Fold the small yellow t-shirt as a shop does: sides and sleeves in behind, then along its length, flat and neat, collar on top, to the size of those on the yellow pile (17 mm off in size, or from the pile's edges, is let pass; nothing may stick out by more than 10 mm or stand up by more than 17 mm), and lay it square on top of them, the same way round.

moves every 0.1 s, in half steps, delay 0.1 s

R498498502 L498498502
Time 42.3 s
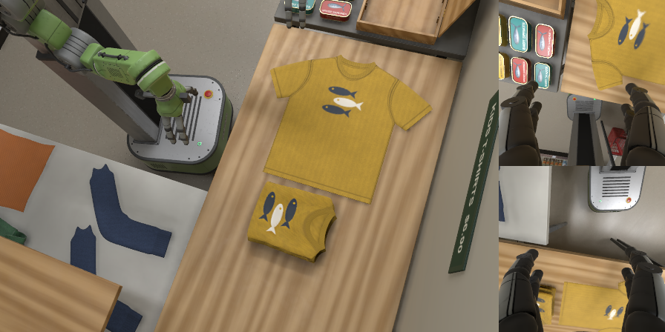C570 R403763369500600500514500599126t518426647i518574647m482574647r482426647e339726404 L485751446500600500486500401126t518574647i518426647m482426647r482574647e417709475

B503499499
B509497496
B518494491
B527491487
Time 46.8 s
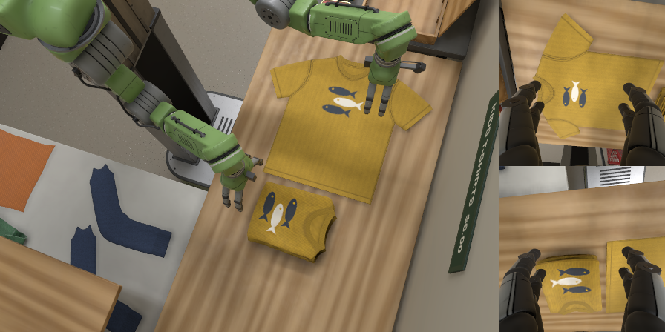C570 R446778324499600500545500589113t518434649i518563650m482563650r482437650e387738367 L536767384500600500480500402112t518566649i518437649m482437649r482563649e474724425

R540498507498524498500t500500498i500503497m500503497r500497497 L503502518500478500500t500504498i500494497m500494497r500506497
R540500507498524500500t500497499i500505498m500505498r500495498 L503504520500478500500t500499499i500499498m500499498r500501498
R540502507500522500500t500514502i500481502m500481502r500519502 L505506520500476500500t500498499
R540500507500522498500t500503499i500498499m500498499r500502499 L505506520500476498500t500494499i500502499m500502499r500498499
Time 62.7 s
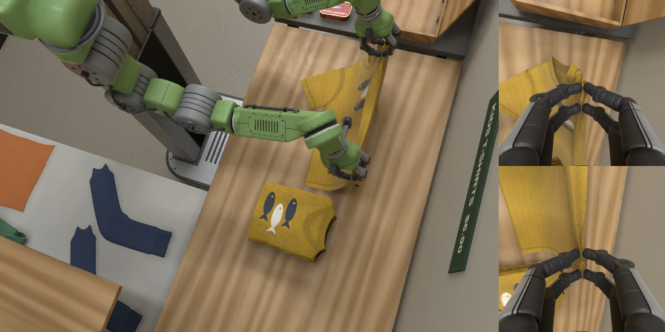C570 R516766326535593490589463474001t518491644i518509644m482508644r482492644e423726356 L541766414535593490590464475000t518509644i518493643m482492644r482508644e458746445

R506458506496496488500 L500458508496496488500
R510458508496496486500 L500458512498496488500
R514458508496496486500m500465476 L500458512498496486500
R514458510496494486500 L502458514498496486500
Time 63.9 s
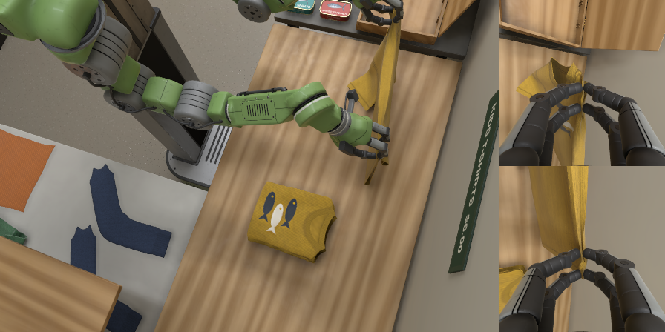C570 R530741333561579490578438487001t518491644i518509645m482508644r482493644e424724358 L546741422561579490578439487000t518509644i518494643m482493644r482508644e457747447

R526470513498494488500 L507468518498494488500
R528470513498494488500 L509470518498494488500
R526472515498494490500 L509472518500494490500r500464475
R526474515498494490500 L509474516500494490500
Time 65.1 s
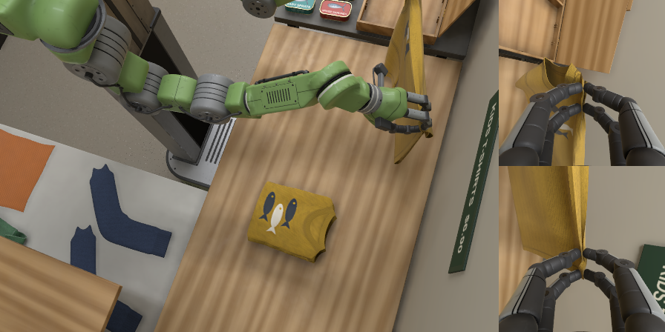C570 R552726343575566496566424498001t519492644i518509645m482508644r482493644e436719359 L555726433575566498566425498000t518509644i518494643m482493644r482508644e461745449

R539486517500494494500 L521484517500494494500
R534486515500494494500 L519486517500496494500
R530488513 L516490515500496494500
R522492511500496496500 L512492512500496496500
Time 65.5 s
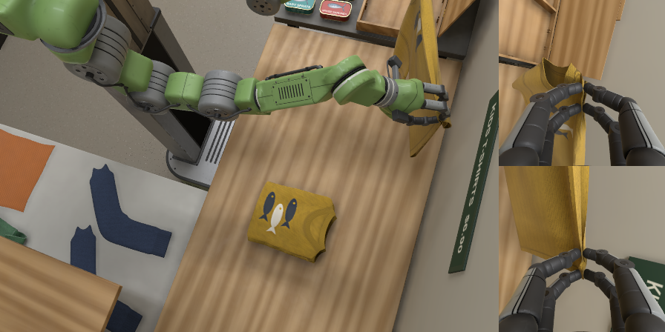C570 R560724346578563499563422500001t519492644i518509645m482508644r482493644e441715359 L560724437578563500563422500000t518509644i518494643m482493644r482508645e463743450

R516494509 L508494508
R506498504 L502496504500498498500
hold
R496498498
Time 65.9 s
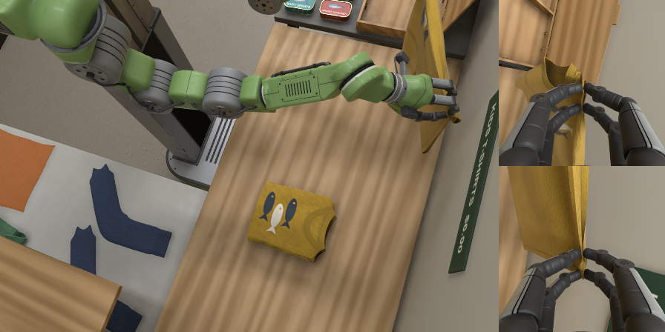C570 R563724347578562500562422501001t519492644i518509645m482508644r482493644e443714359 L562723438578562501562422501000t518509644i518494643m482493644r482508645e464743450

hold
hold
hold
hold
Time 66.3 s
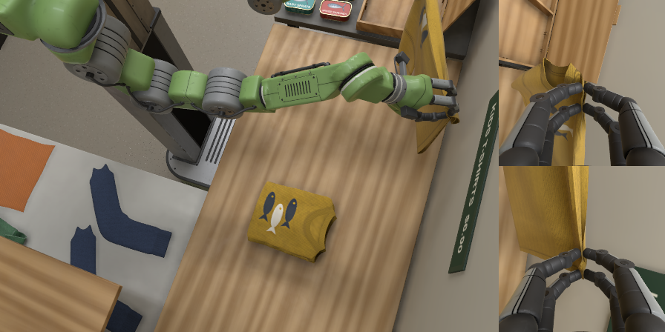C570 R563724347578562500562422501001t519492644i518509645m482508644r482493644e443714359 L562723438579562501562421501000t518509644i518494643m482493644r482508645e464743450

R496498498
hold
hold
hold
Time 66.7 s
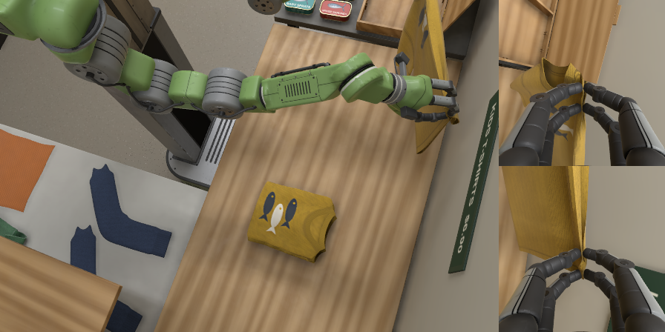C570 R563724347578562500562422501001t519492644i518509645m482508644r482493644e443714359 L562723438579562501562421501000t518509644i518494643m482493644r482508645e464743450

hold
hold
hold
hold
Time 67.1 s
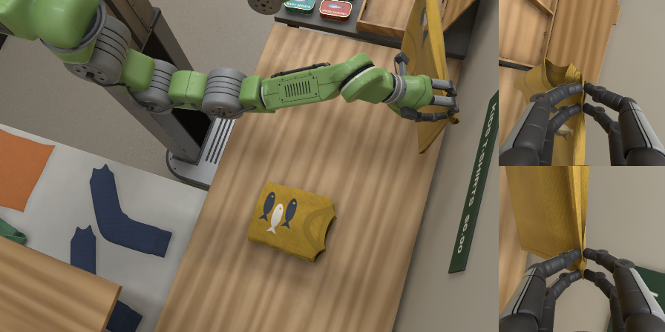C570 R563724347578562500562422501001t519492644i518509645m482508644r482493644e443714359 L562723438579562501562421501000t518509644i518494643m482493644r482508645e464743450

hold
hold
hold
hold
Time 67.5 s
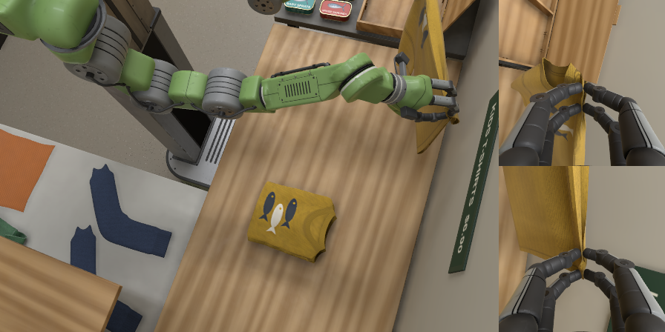C570 R563723347578562500562422501001t519492644i518509645m482508644r482493644e443714359 L562723438579562501562421501000t518509644i518494643m482493644r482508645e464743450

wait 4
R494504500 L494504500
R490512500500500502500 L490512500500500502500
R486520500500500504500 L488518500500500504500
R484524501500500504500 L484524501500500506500
R480528499500500504500 L478528499500500506500
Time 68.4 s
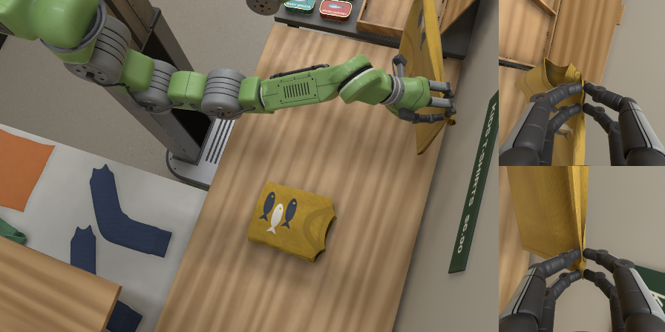C570 R561727347577564500564423501001t519492644i518509645m482508644r482493644e441716359 L560727438577564501564423501000t518509644i518494643m482493644r482508645e462745451

R476528499500500506500 L476528499500500504500
R472528499500500506500 L474528501500500504500
R470526501500500504500 L470528501500500506500
R470526501500500504500 L468526499500500506500
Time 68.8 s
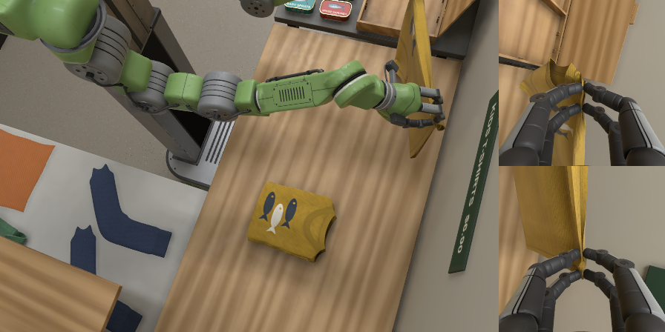C570 R556734347575566500566425501001t519492644i518509645m482508644r482493644e437720360 L555733438575566501566425501000t518509644i518494643m482493644r482508644e456748452

R468526499500500506500 L468524499500500504500
R466526499 L468524501500500504500
R466526501500500504500 L466524501500500504500
R466524501500500504500 L466522499500500504500
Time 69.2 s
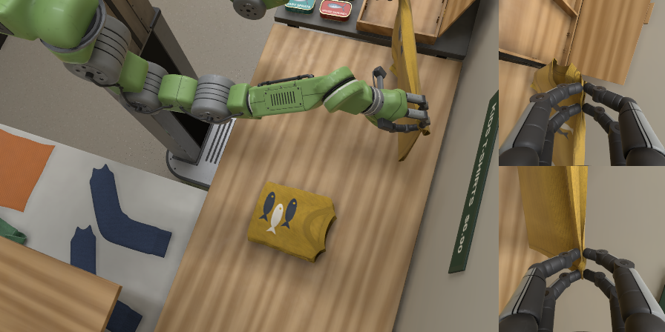C570 R549740347573569500569427500001t519492644i518509645m482508644r482493644e432724360 L549739438572569501569428501000t518509644i518494643m482493644r482508644e450751453

R464524499500500504500 L464524499500500504500
R464522499500500504500 L464524501500500504500
R464522499500500504500 L464524501500500504500
R464524499500500504500 L464522499500500504500
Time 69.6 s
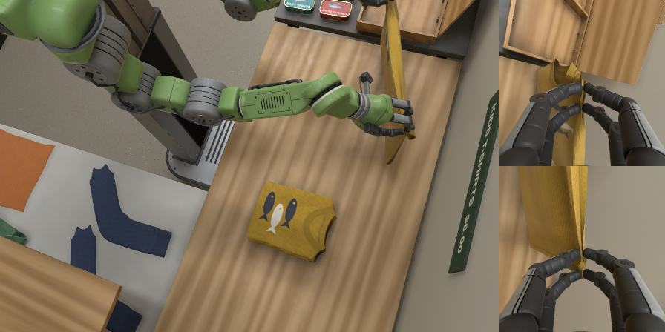C570 R542745347571571500571429500001t519492644i518509645m482508644r482493644e426728361 L541745438570571501571430500000t518509644i518494643m482493644r482508644e443754454

R464524499500498504500 L464524499500500506500
R464524501500498506500 L466524501
R466524501498500506500 L466524501500498504500
R468524501 L466524501500498504500
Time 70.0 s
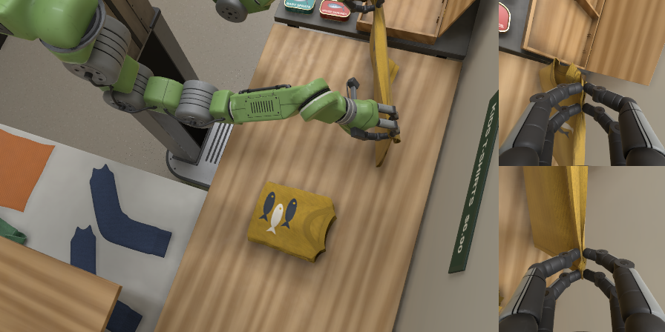C570 R535750347568573501573432501001t519492644i518509645m482508644r482493644e420731362 L534750438568573501573432500000t518509644i518494643m482493644r482508644e436756456

R468526499500500504500 L466526499500500506500
R466526499500500506500 L468526499
R468524501 L468526501500500504500
R468526501500500504500 L468526501498500506500
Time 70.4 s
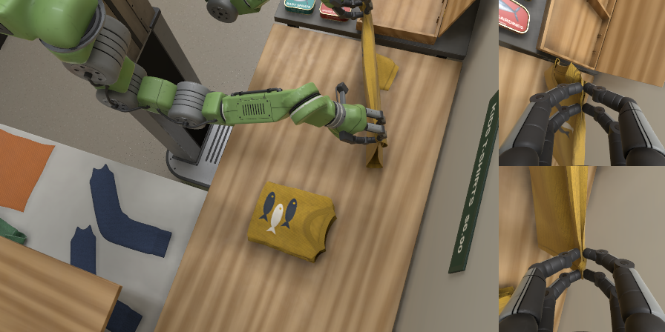C570 R528756347566576500576434501001t519492644i518509645m482508644r482493644e415734362 L527756438566575502575434501000t518509644i518494643m482493644r482508644e429758458

R468526499500500506500 L468524501498500506500
R468526499500500506500 L468526501500500506500
R468526501500500504500 L468526499
R468526501500500504500 L468526501500500504500
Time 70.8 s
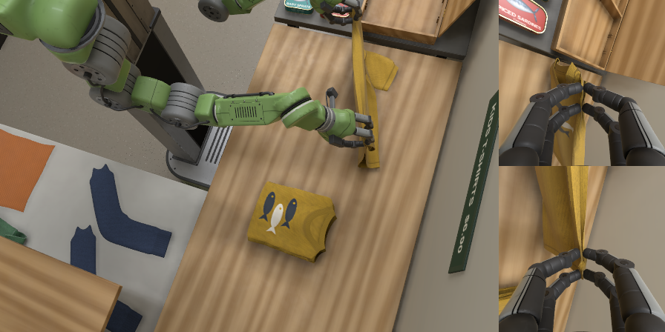C570 R521762347563578500578437501001t519492644i518509645m482508644r482493644e409736363 L520762438562578501578438501000t518509644i518494643m482493644r482508644e422759460

R468526499500500506500 L468526501500500506500
R468526499500500506500 L468526501
R470526501500500504500 L470526499500500504500
R468528501500500504500 L470526499500500506500
